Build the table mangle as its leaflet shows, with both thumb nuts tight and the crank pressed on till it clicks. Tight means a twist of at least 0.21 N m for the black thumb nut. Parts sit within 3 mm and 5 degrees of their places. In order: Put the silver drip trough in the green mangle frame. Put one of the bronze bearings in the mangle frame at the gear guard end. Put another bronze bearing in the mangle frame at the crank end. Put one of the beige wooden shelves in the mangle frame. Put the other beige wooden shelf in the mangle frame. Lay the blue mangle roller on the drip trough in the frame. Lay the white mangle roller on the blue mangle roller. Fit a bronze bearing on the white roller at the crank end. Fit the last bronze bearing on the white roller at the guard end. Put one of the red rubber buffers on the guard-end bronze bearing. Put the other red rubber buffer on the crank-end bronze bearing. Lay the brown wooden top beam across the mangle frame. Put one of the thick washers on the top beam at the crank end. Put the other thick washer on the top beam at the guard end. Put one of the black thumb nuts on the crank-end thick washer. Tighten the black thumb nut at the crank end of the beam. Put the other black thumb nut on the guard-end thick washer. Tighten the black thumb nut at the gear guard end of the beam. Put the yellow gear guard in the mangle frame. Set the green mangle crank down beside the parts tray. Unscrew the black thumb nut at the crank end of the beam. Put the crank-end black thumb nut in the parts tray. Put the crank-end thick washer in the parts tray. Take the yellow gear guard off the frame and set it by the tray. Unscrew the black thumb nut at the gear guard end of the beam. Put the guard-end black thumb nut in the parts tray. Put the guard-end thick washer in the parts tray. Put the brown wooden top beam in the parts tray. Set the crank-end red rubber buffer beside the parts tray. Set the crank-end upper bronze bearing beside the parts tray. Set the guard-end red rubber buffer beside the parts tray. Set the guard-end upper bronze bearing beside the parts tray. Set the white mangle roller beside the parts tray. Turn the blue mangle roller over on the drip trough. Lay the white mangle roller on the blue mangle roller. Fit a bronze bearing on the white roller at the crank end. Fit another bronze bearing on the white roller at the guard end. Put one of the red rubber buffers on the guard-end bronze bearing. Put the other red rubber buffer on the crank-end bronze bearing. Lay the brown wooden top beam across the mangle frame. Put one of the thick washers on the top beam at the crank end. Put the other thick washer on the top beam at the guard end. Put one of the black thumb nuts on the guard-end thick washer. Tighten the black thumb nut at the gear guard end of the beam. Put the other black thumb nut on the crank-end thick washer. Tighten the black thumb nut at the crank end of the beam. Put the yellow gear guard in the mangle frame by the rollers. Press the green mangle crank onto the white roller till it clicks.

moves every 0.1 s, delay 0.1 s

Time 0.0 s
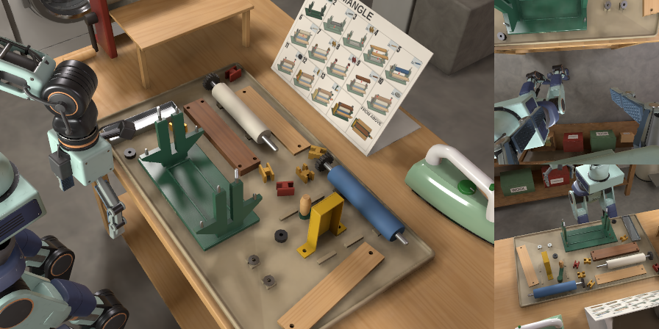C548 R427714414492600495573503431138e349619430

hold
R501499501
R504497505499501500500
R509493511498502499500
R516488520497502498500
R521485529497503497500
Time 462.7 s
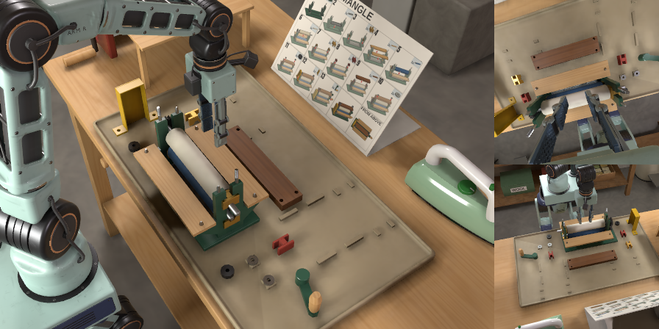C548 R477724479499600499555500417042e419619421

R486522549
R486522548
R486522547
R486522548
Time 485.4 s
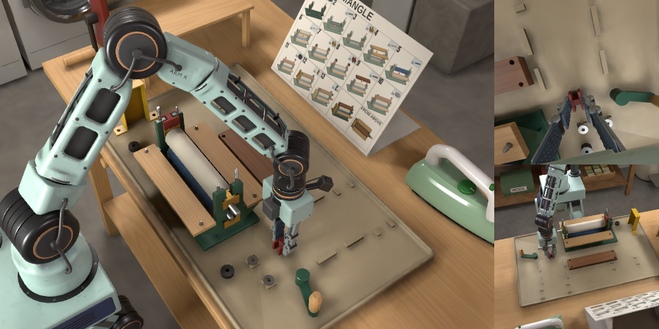C548 R517768434499600500557501418025e454637435

R500499500
R500494500
R500487500
R500477500
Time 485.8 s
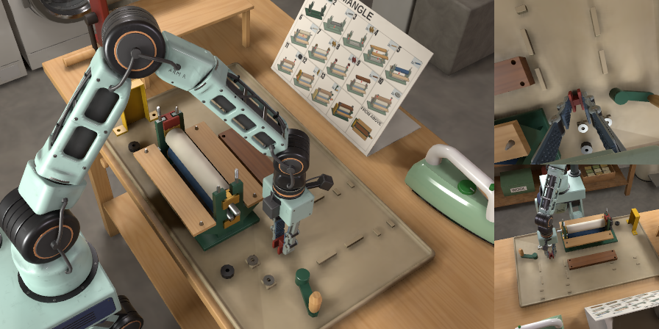C548 R517765434499600500557500418025e453636435

R500468500
R498458501
R496453501
R492451502
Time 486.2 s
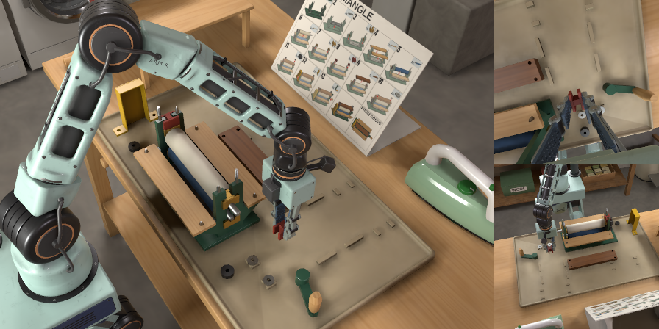C548 R516746434499600500557500418025e444629430

R487451504
R482452506
R479453507
R476456508
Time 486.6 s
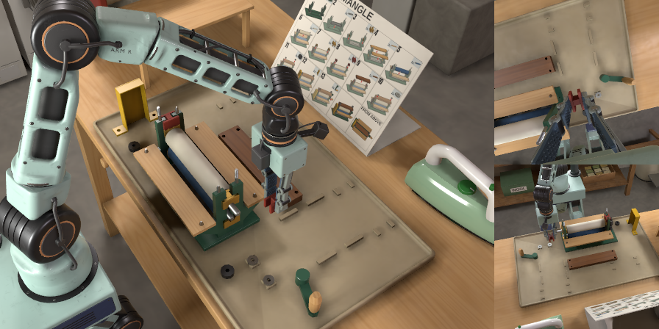C548 R509727436500600500557500418025e430621421

R474457509
R473457509
R473457509
R471460510
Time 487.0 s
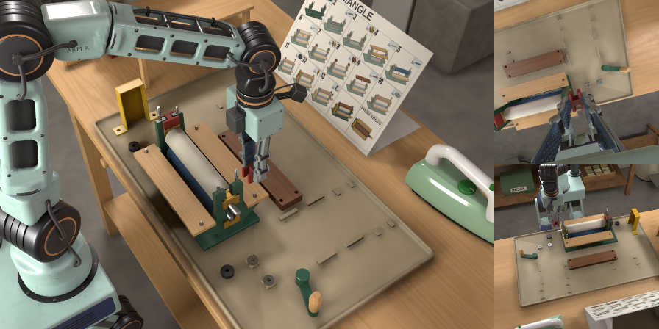C548 R498709440500600500557500418025e419617408

R469469510
R475500508
R485532506
R494545504
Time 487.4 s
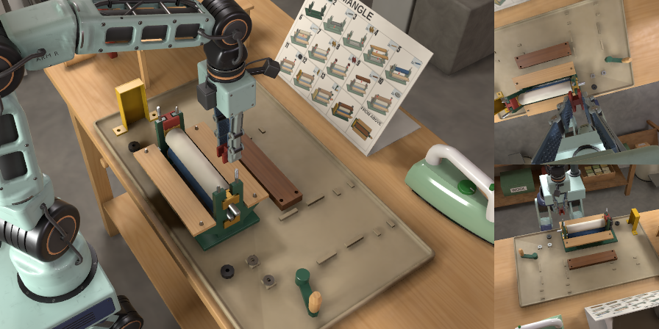C548 R487707443499600499557500418025e414616401

R498542501
R500532499
R500523500
R500514500
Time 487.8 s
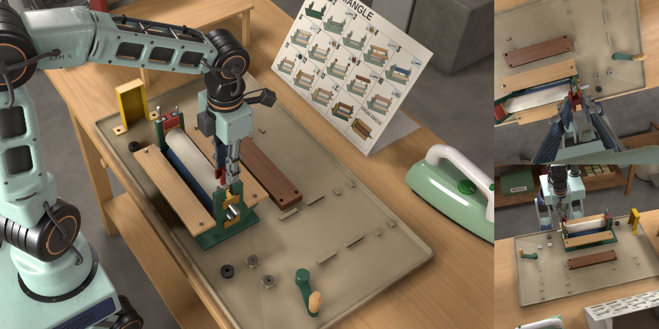C548 R487722443499600499556500417025e417616406

R500508500
R500504500
R500503501
hold
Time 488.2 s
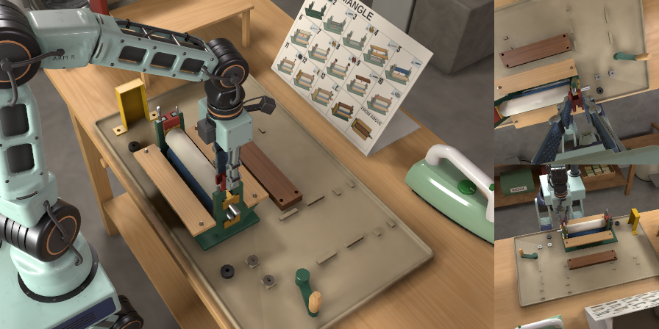C548 R487725444499600499557500418025e417617407

R500500500
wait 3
R500502500
R500504499
R500505499
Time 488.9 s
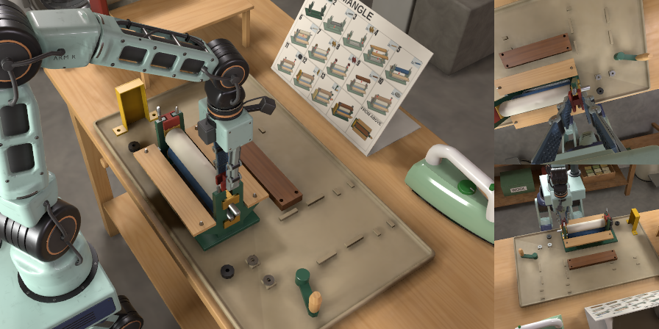C548 R487725444499600499557500418025e417617408

R500505499
R500505500
R500505500
R500505500
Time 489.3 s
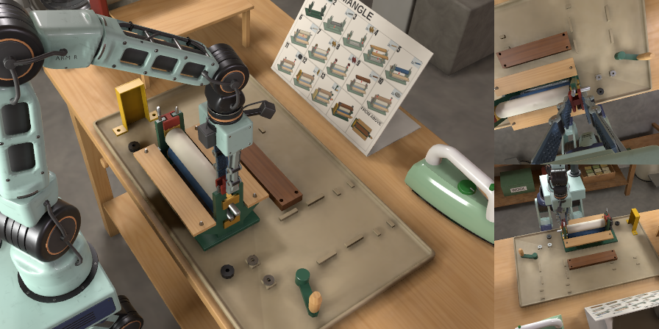C548 R487728443499600499557500418025e418617408

R500505500501499500500
R500505500
hold
R500501500
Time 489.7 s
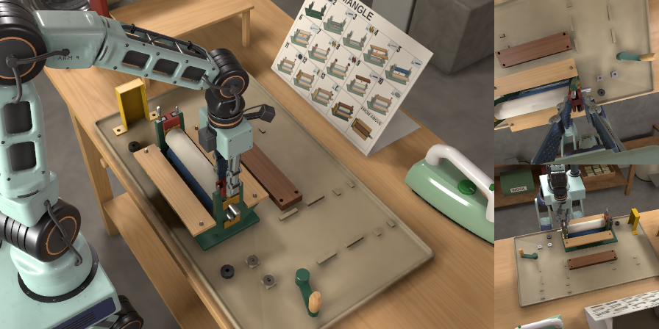C548 R487730443499600500557501418025e418617409

hold
hold
R500505500
R500509500
R500509500
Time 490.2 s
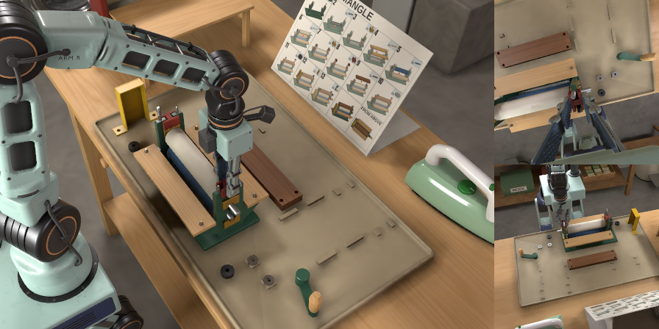C548 R487732443499600500557501418025e419617410

R500506500
R500503500
R500502500500500500514
R500501500500500500513
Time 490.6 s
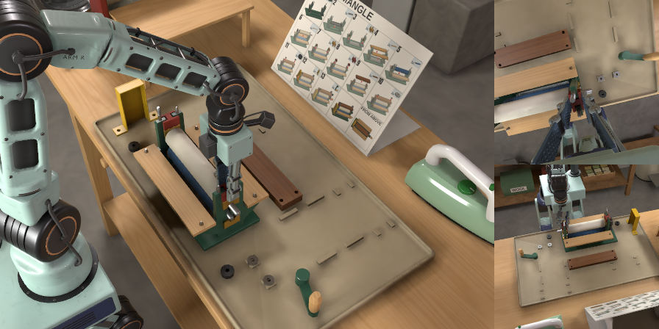C548 R487734443499600500557501418025e420617411

hold
hold
R500498500
R500490500
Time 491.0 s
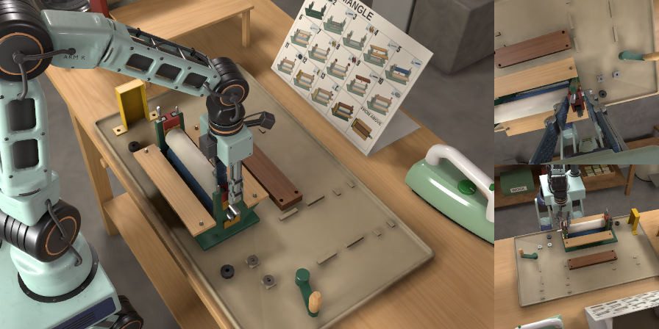C548 R487733443499600500557501418038e420617411

R500481500500499500500
R500471500500494500500
R500466500500487500538
R501464503500483500500
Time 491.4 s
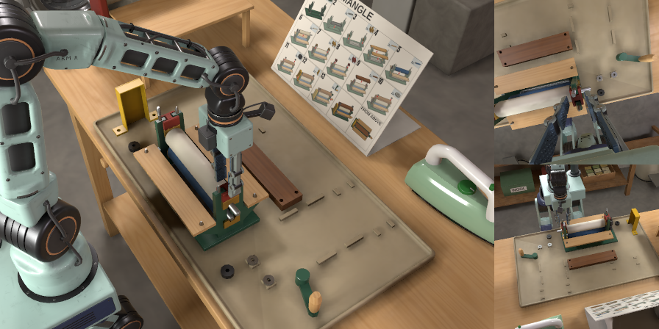C548 R487722443499600500565501424038e416616405

R503466507500482500500
R507475517499482500500
R511486526499482500500
R513501531500481500500
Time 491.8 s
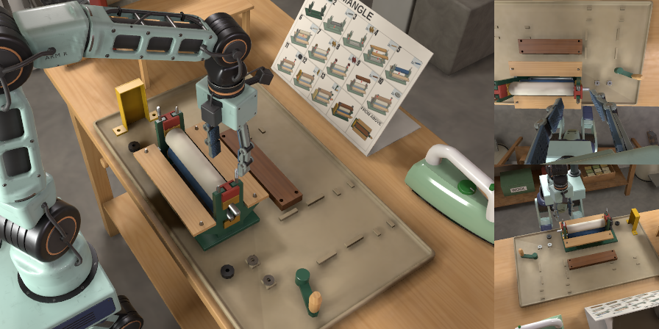C548 R489711448500600500581500441076e417617407

R513513531500481500500e514506534
R512518530500482500500
R512520531500482500500
R513520529500482500500
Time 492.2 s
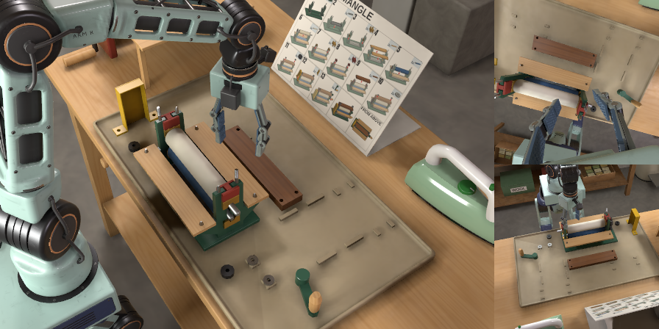C548 R494716462499600499594501466076e424620422

R513520529501481499500
R512520529501481499500
R511520529501482499500
R511523528501482500500
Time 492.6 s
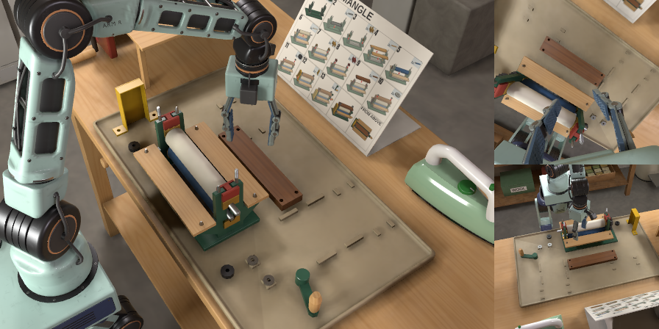C548 R500725474499600499600501494076e431625433

R511526525500482500500
R510529521500482499500
R508531519501481499500
R505533514501481499500
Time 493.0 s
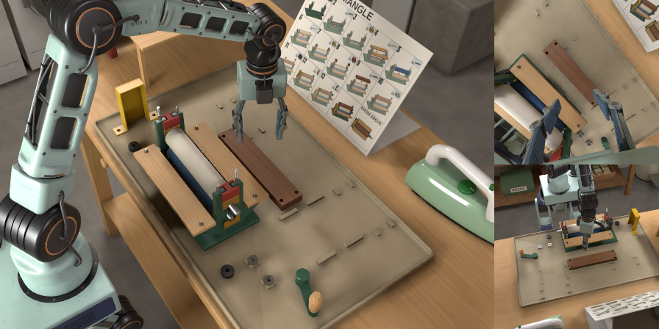C548 R504737485499600499598502521076e438632442

R504534509501482500500
R502534505501483500500
R501531502501485499500
R500524501500488499500
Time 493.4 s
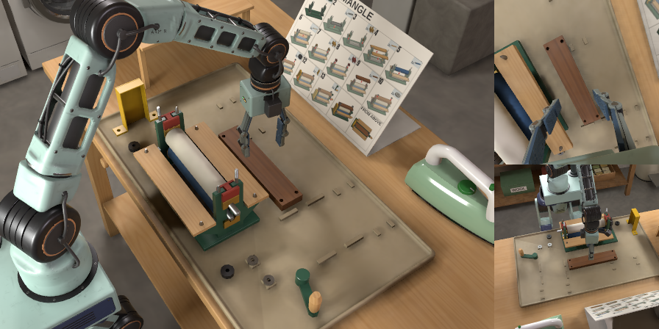C548 R506753488499600499587501549076e444637446

R500518500500491500500e504507506
R501511500500495500500
R500507500
R499504500
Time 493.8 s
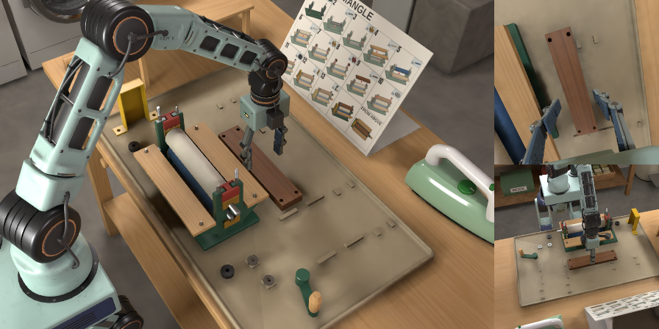C548 R506759488499600499583501556076e446640448

R500503500
R500501500
hold
hold
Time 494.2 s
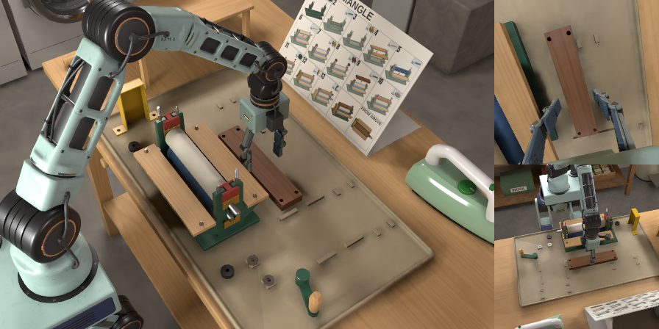C548 R506760488499600499583501556076e446640448

R500508501
R500516501501499500500
R500519500
R500516500
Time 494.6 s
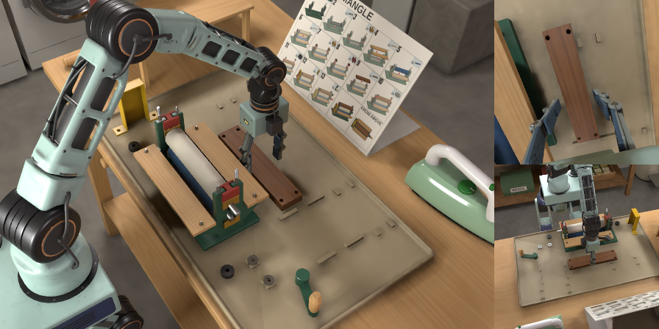C548 R506766488499600500582501557076e448642449

R500512500500500499500
R500507500
R500504500
hold
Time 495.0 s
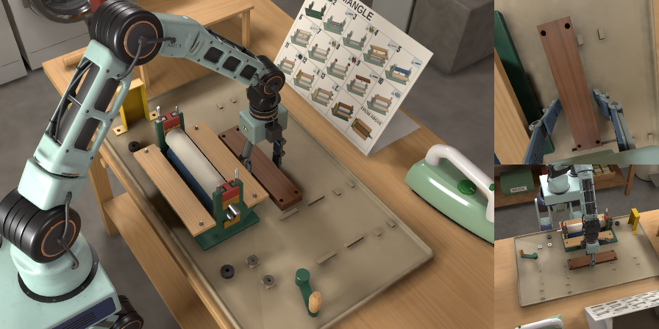C548 R506769489500600500582500557076e449643451

hold
R500500500500500500460
R500500500500500500460
R500500500500500500460
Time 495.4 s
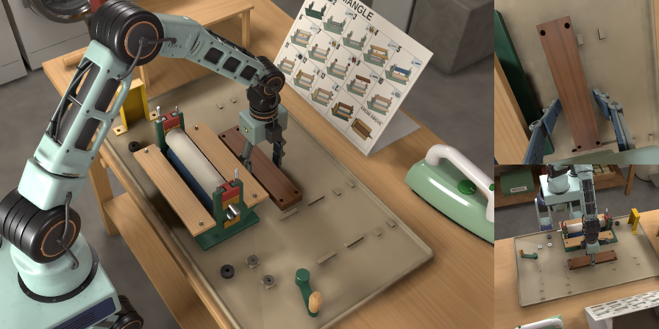C548 R506769489500600500582500557069e449644451

R500500500500500500460
R500500500500500500460
R500500500500500500490
R500499500500500500490
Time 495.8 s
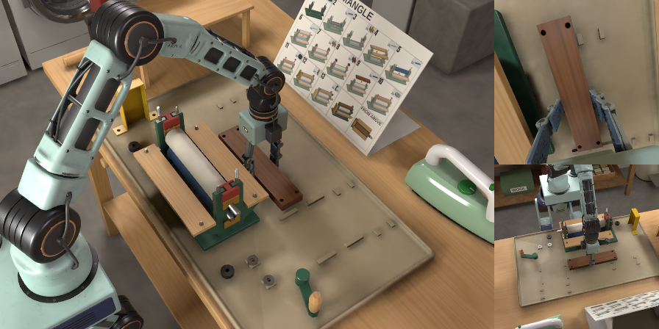C548 R506769489500600500582500557059e449644451

R500494500500500500490
R500486500
R500476500
R500466500
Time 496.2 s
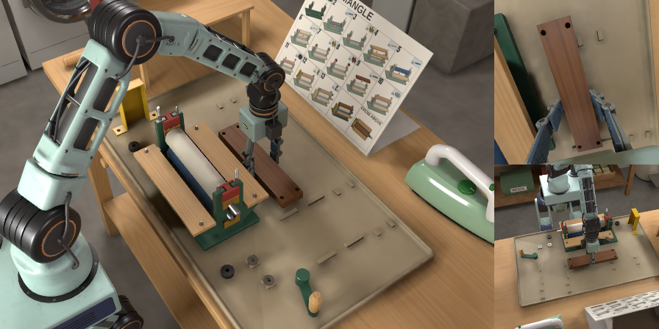C548 R506762489500600500582500557059e447641449

R500457500
R500451500
R498450498
R496449497e484484486
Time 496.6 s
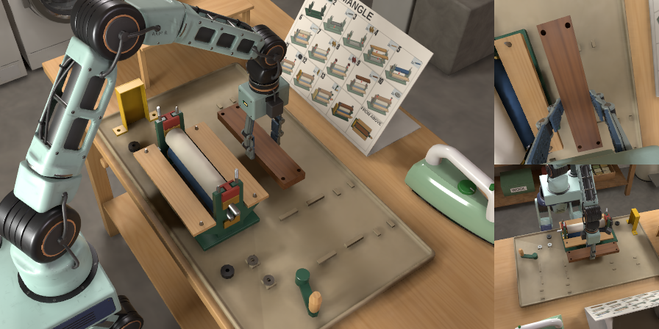C548 R505744488500600500582500557059e442634442

R490450493
R482453489
R475459484
R469465480
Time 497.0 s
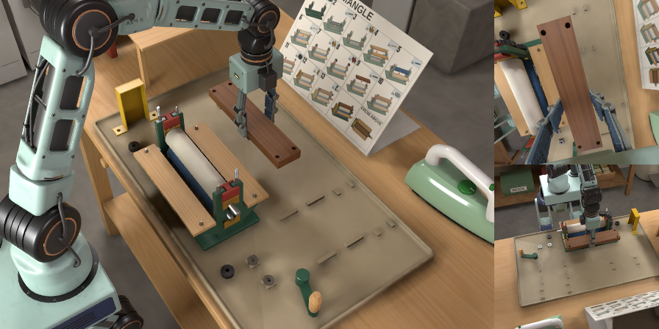C548 R497722483501600500582500557059e432625433

R465471477
R462474475
R462476475
R463479476
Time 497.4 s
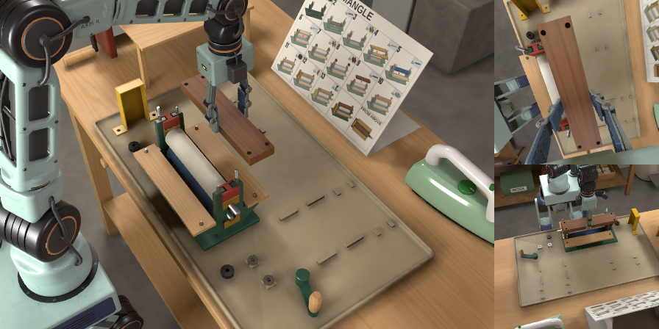C548 R481711472501600500582499557059e420618416

R467491479
R475504484
R485512491
R494513497
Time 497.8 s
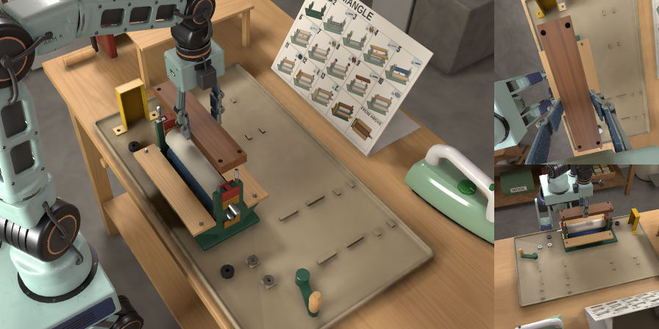C548 R472713466500600499582500557059e413616405

R498509500
R499505500
R500502500
R500501500
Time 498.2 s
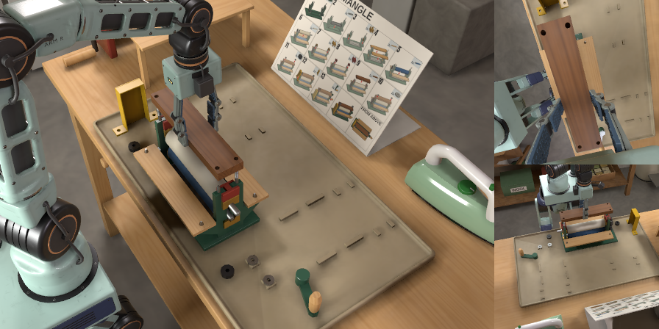C548 R471715466500600499582500557059e414616406

hold
hold
hold
R500500500
R500502500
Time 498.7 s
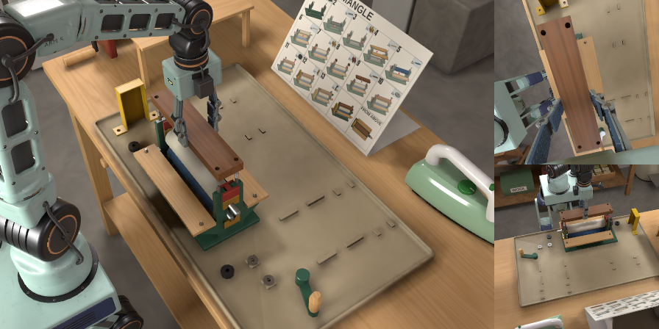C548 R471716466500600499582500557059e414616406

R500503500
R500504499
R500504499
R500504500
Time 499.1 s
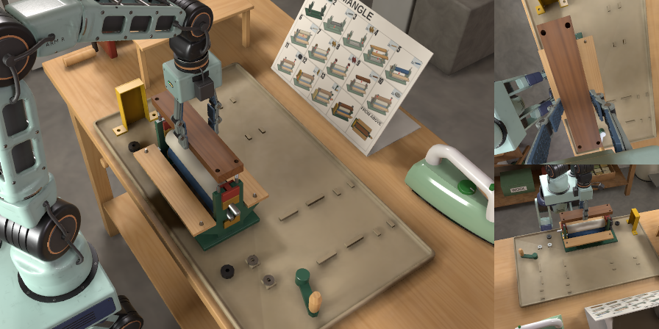C548 R471717466500600499582500557059e414616407

R500504500
R500504500
R500504500
R500503500
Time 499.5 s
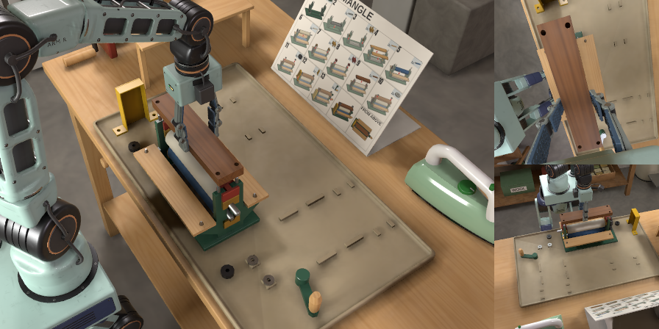C548 R471720466500600499582500557059e415616408

hold
hold
hold
R500505500
R500511500
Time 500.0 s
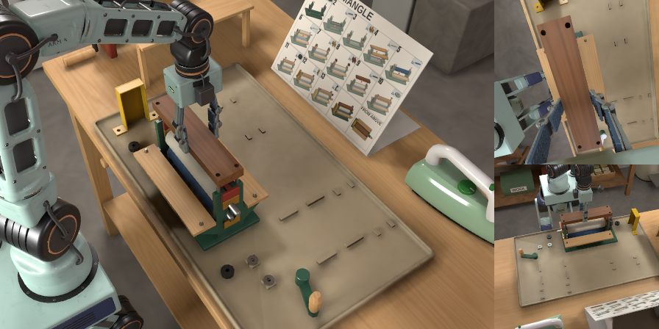C548 R472721466500600499582500557059e415616408

R500514500
R500513500
R500510500
R500506500
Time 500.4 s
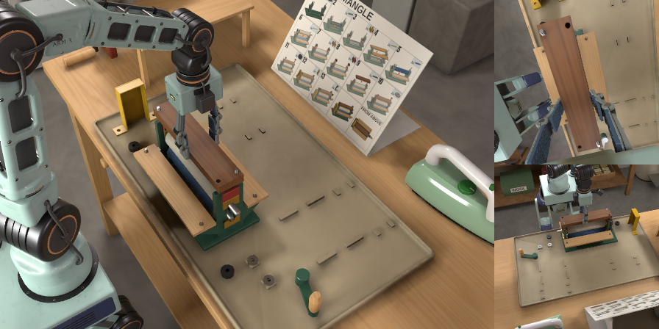C548 R472727466500600499582500557059e416617411

R500503500
R500502500500500500514
R500501500500500500513
hold
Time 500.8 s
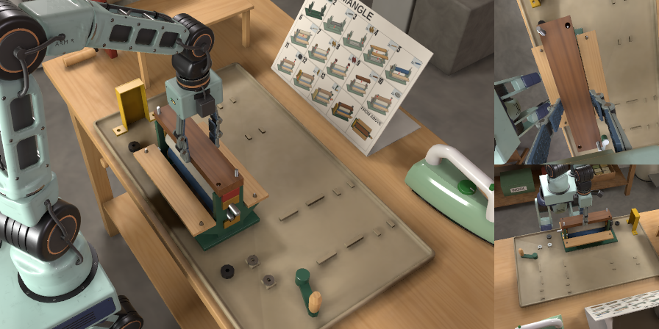C548 R472728466500600499582500557062e416617411

hold
R500498499
R500490499
R500479499
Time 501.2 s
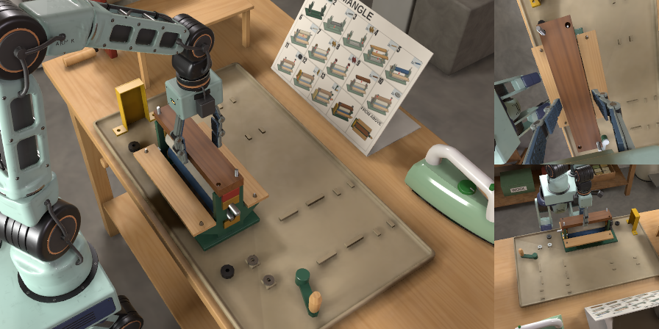C548 R472726466500600499582500557072e416617410

R503466495500503500500
R507459489500506500468
R516468476500507500500
R524482464499507501500
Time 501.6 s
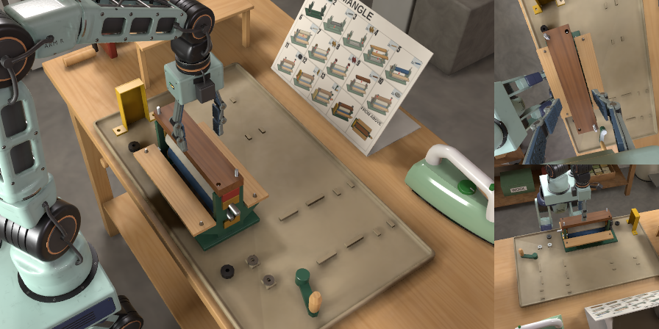C548 R475711461501600500586500551061e413616403

R529498458499508501500
R531508457500508500500
R530513456500507500500
R530514456499507500500
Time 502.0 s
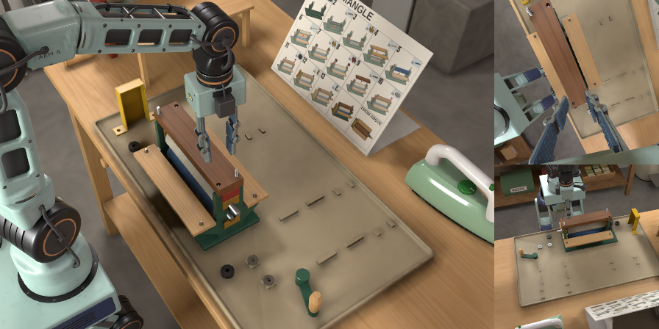C548 R488713442499600500591501541040e414616402

R530514457499508499500
R530514458499508499500
R529517458499507500500
R528522460499507500500
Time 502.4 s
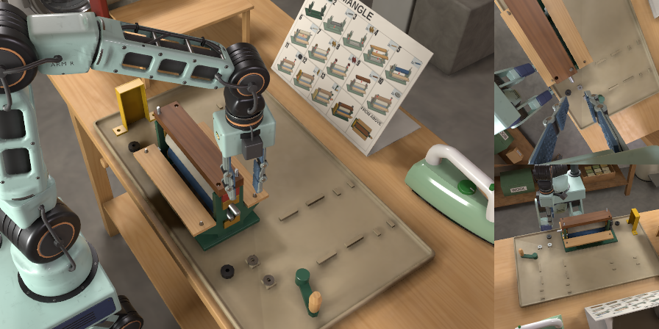C548 R501720424499600500595501530040e421617407

R523531467500508499500e525507518
R517540475500508499500
R511548486499507499500
R506552493499507499500
